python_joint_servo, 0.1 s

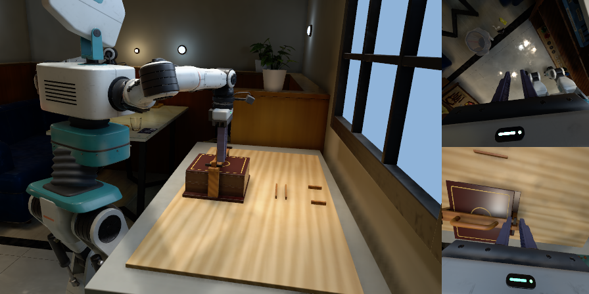R joints 68 131 -64 132 -74 87 -109, 178 -488 168, 0 -1 -100, -92 -38 0, 22. L joints 93 61 -72 111 -81 108 49, 407 294 213, 1 0 -100, -5 -100 0, 28. Torso joints 353. Base. Camera -768 -1063 519, 82 50 -27, 53 -85 4
right.servo_j([1.188, 2.287, -1.121, 2.303, -1.289, 1.519, -1.900])
right.gripper.move(0.022)
left.servo_j([1.631, 1.071, -1.264, 1.942, -1.413, 1.891, 0.851])
left.gripper.move(0.028)
torso.move(0.353)
base.move(0.000, 0.000, 0.000)

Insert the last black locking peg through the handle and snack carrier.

right.servo_j([1.209, 2.308, -1.024, 2.264, -1.216, 1.622, -1.934])
left.servo_j([1.630, 1.072, -1.264, 1.943, -1.413, 1.890, 0.851])
left.gripper.move(0.068)
